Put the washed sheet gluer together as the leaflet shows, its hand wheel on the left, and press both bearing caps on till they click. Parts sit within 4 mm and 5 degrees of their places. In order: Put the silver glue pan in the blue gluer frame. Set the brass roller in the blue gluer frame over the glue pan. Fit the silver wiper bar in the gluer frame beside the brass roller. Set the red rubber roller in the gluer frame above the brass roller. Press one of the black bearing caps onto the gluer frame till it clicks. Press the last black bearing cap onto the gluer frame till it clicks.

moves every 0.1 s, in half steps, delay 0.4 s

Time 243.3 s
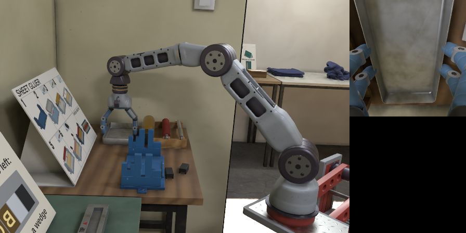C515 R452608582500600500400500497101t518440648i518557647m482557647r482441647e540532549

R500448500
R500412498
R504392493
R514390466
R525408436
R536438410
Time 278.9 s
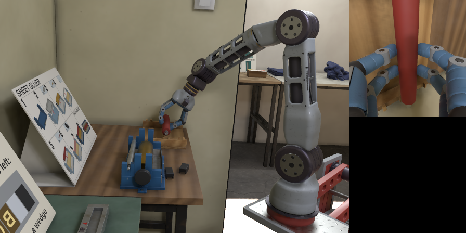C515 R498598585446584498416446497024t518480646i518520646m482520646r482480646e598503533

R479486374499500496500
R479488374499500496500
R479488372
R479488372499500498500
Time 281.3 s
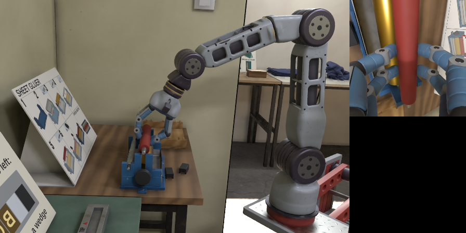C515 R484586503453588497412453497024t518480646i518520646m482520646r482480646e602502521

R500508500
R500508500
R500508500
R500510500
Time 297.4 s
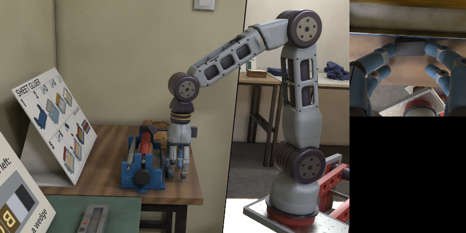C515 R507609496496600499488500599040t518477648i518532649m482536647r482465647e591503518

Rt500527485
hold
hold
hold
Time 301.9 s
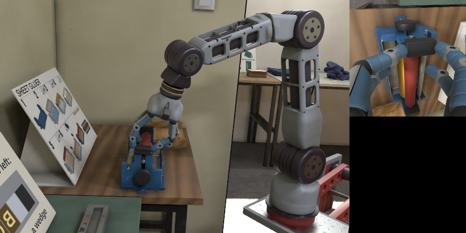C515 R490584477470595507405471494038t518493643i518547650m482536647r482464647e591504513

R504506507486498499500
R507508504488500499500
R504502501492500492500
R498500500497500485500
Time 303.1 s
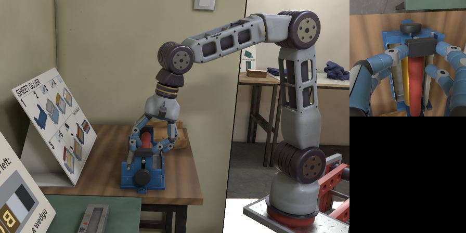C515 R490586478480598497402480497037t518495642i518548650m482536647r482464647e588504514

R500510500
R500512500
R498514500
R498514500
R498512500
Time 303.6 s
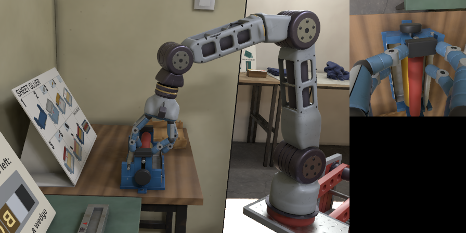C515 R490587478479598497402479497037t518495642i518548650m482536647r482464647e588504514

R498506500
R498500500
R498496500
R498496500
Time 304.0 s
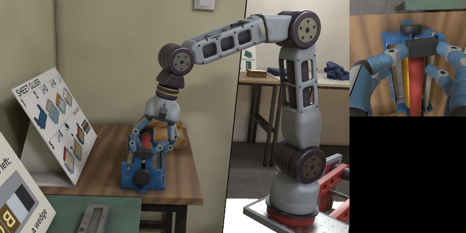C515 R490587478479598497402479497037t518495642i518548650m482536647r482464647e589504514

R499496498
hold
hold
Rt500482501i500511500
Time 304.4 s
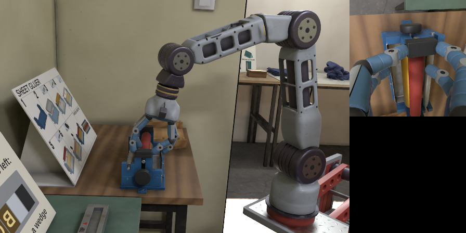C515 R490587478479598497402479497038t518495642i518548650m482536647r482464647e589504514

Rt500485498i500514498
R500498500t500488496i500517497
Rt500483500i500510497
Rt500488504i500499498
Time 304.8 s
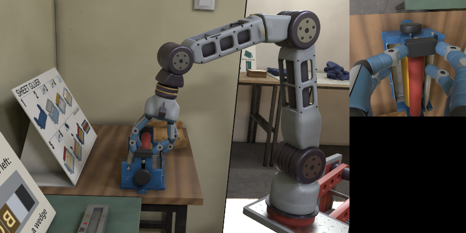C515 R490587478480598497402479497038t518494643i518548650m482536647r482464647e588504514

Rt500491506i500495499
Ri500494499
hold
hold
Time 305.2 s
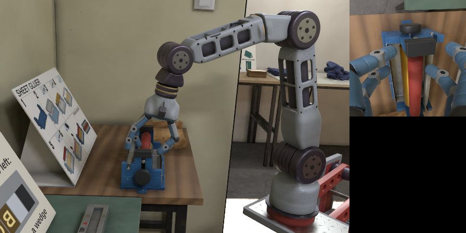C515 R490586478479598497402479497072t518474641i518562648m482536647r482464647e588504514

hold
R500480500t500492500i500483500m500503500r500497500
R502456500t500489500i500487500m500507500r500493500
R512432503t500486500i500493500m500510500r500490500
R523418506t500488500i500504500m500511500r500488500
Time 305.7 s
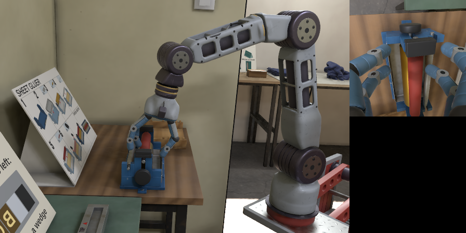C515 R490586478479598497402479497071t518469646i518556647m482536647r482464647e588504514

R537416509t500488500i500509500m500512500r500488500
R545426509t500490500i500510500m500511500r500490500
R543440508m500507500
R537452509
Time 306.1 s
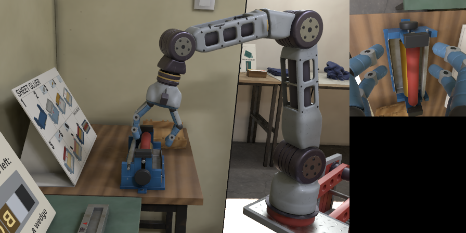C515 R492576478479598497402479497071t518457646i518544647m482543647r482457647e591503515

R525464506
R516476504r500499500
R508490502
hold
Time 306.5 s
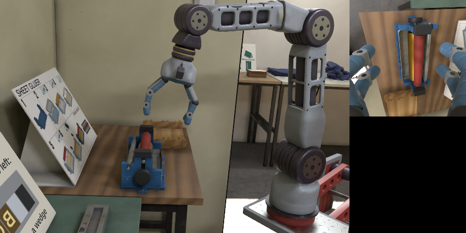C515 R501561480479598497402479497093t518445646i518554647m482554647r482446647e600502518

R500500500
hold
hold
hold
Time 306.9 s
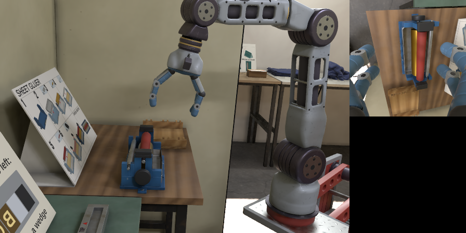C515 R504556481479598497402479497094t518445646i518555647m482554647r482446647e603502520

hold
hold
hold
hold
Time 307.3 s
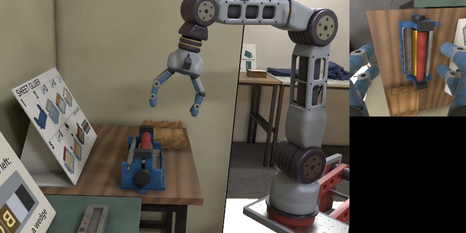C515 R504556481479598497402479497094t518445646i518555647m482554647r482445647e603502520

hold
hold
hold
hold
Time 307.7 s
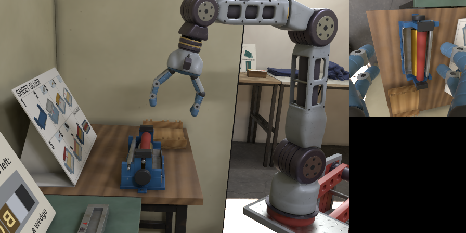C515 R504556481480598497402479497094t518445646i518555647m482554647r482445647e603502520

done
